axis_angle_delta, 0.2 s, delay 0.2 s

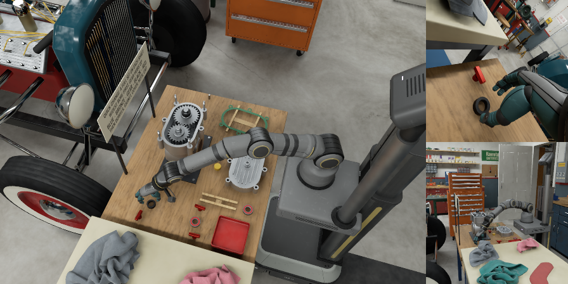R 663 266 768, 0 0 -100, 94 34 0, 48, tips 13 9 105, 20 69 106, 5 70 106. Base. Camera 270 761 2028, 15 -54 -83, -96 -28 1

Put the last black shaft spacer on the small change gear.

position: 0.1 0.1 -0.4; rotation: 0.13 0.14 0.98 0.5; thumb: 0.0 0.0 0.0; index: 0.0 0.0 0.0; middle: 0.0 0.0 0.0
base: 0.0 0.0 0.0
